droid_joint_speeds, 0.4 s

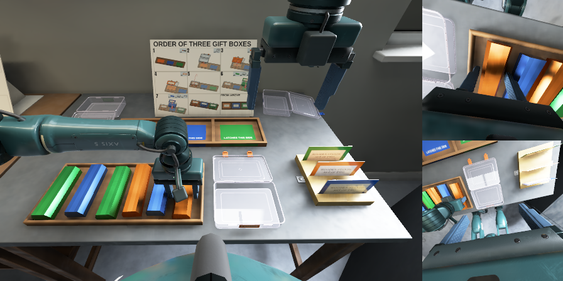R joints 123 36 -95 103 -60 98 -112, 396 -129 307, 0 0 -100, 0 -100 0, 110. L joints 82 30 -97 111 -100 81 -99, 387 74 28, 0 -1 -100, 3 100 -1, 55. Torso joints 325. Base. Head 0 43. Camera 112 0 478, 73 0 -68, 0 -100 0

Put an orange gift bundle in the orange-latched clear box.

[0.00, 0.00, 0.00, 0.00, 0.00, 0.00, 0.00, 0.00, 0.00, 0.00, 0.00, 0.00, -0.01, 0.00, 0.00, 0.58, 0.000, 0.000, 0.000, 0.000, 0.00, 0.00]
